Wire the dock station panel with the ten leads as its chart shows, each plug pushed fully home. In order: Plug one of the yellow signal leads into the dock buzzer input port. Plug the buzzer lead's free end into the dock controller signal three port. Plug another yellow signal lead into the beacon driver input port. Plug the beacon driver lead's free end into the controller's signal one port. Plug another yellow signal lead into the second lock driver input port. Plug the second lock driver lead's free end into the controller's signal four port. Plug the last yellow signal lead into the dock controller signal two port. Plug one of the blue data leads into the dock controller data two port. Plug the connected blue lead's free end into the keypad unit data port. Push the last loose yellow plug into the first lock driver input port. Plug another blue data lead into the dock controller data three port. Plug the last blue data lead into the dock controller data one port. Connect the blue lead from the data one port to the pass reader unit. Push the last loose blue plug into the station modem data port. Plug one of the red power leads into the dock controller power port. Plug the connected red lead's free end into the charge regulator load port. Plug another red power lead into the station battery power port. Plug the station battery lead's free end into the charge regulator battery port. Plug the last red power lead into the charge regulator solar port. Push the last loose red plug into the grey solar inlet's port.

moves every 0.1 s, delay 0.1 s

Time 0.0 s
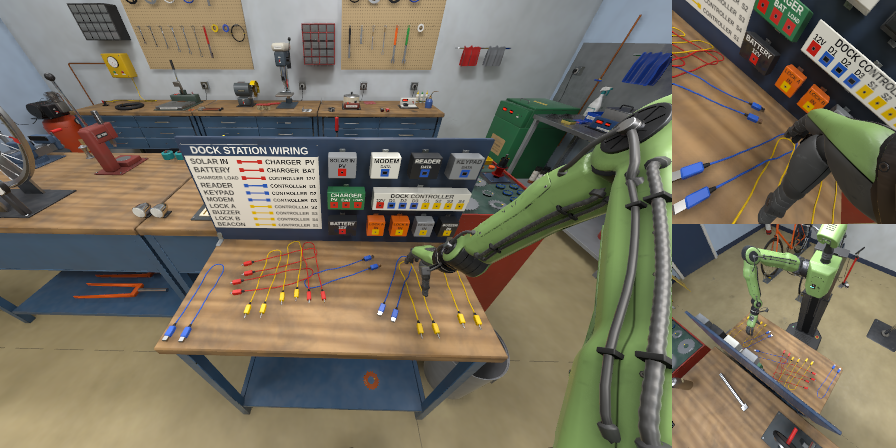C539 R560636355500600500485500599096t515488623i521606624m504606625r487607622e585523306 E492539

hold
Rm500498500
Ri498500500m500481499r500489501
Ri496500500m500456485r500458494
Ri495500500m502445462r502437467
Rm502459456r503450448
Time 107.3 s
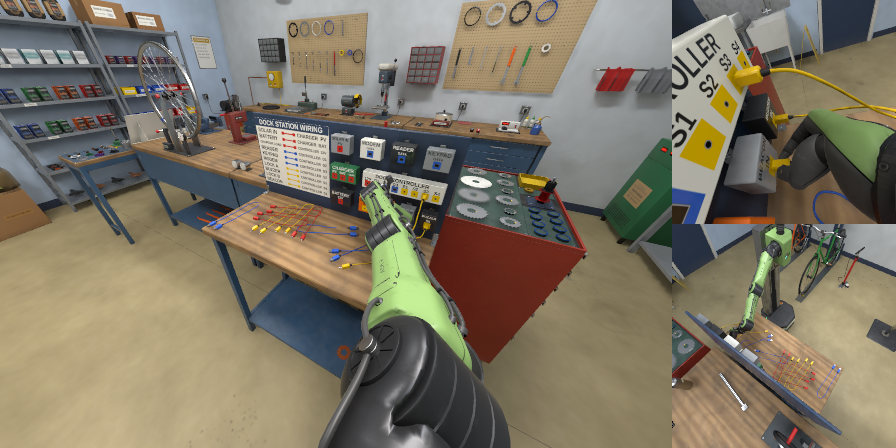C535 R567628437532568566571528436000t511538623i516560625m507545563r490544556e531582350 E440536

R500501499497496493500t499499500i500501500
Rt499498500i500502500
R500500499t499497500i500503500
R498498498499500499500t499497500i499504500
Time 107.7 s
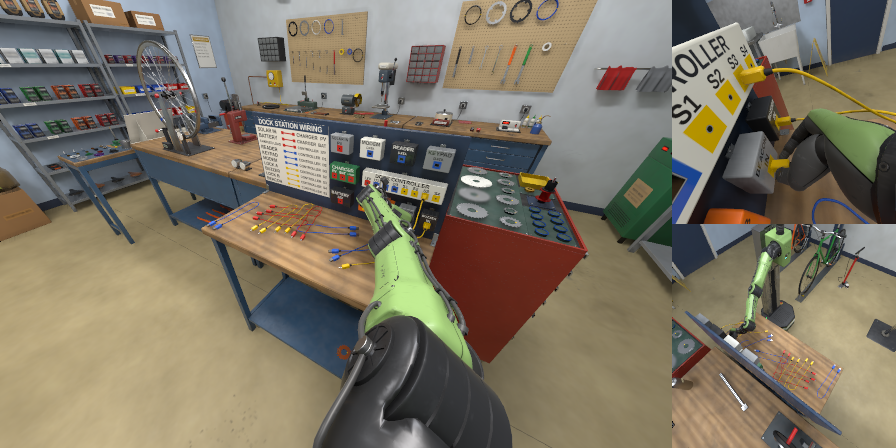C535 R567628436535567565576520438004t512535623i516562626m507545563r490544556e533585348 E440536

R494491495498501498500t501492500i499505500m500498503r500498504
R489482493498501496500t503493501i500502500m500499503r500497506
R478472498500495492500i500501500m499499507r500497507
R467466503503487489500m499500504r500499506
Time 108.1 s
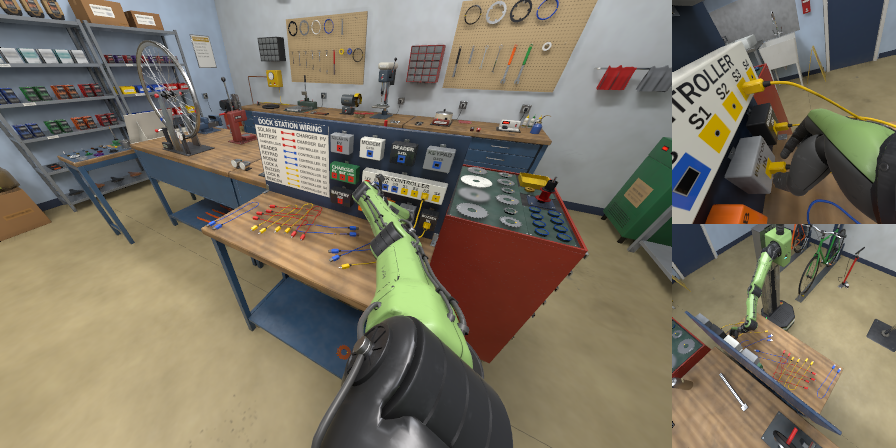C535 R563622434538567564577515438012t513528624i515567626m507544565r490541560e534585347 E440536

R461470507504481489500r500500504
R458477511504477491500t501498500i500502500m500500502
R457484511504475492500r500500501
R455489509504474493500m500500502r500500501
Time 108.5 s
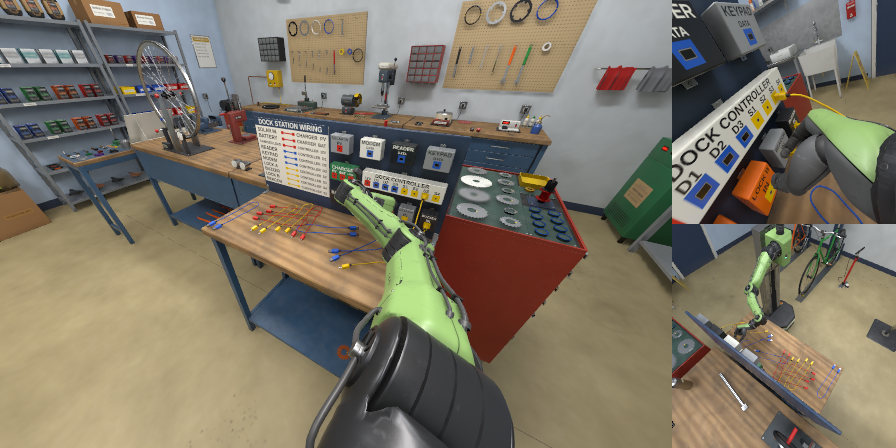C535 R545610438526558578594505465015t515526624i515568626m506543570r490540565e541587345 E440536

R453493506504474493500m500500502
R452495503503474494500m500500502
R451498499502473494500m500500502
R451501496502473494500m500500502
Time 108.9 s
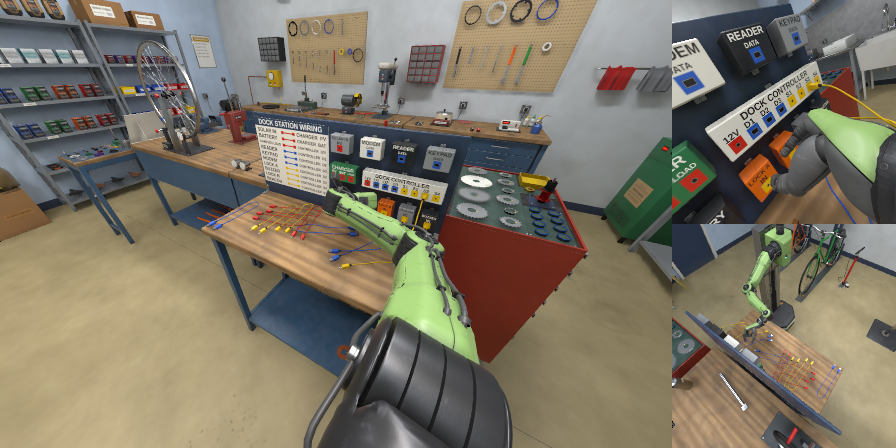C535 R524607440499552585600496503016t515525624i515569626m506543572r490540566e546588343 E440536

R452503494501474494500m500500502
R454504492501474494500
R455506490501473495500
R456508489501473495500
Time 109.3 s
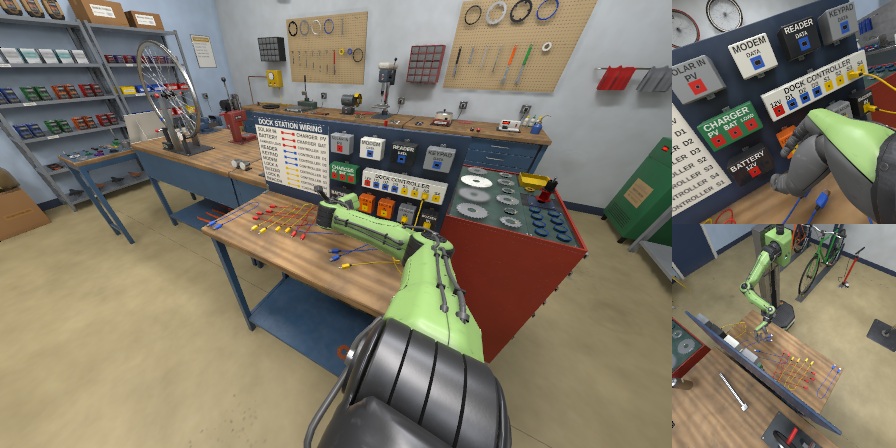C535 R502608436471552580590486542016t515525624i515569626m506543574r490540566e550587341 E440536

R458509487500473494500
R460510485500474494500
R462512482500474495500
R465513480499473495500
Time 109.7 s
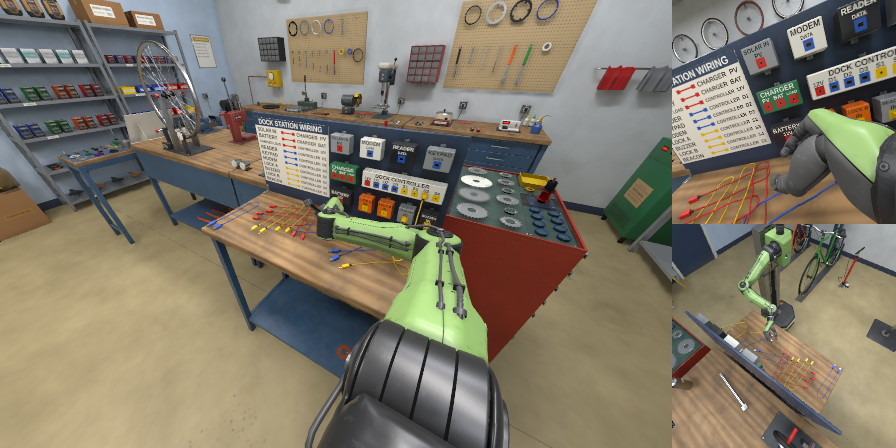C535 R483612429446555564565479573016t515525624i515569626m506543574r490540566e554584341 E440536

R467514478499473494500
R470515476499474495500
R473516475499474495500
R476516472498473495500
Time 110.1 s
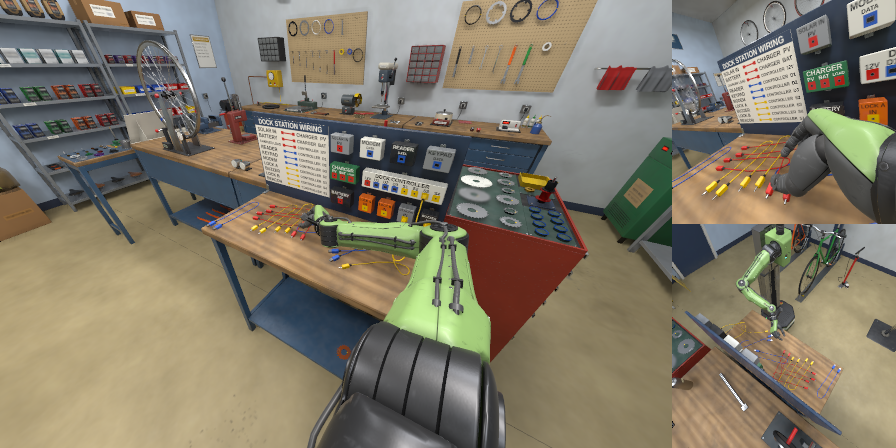C535 R469619418430561538529476592016t515525624i515569626m506543574r490540566e557580340 E440536

R480515471498473496500
R484515469498473496500
R488514468498473496500
R492513466497473496500
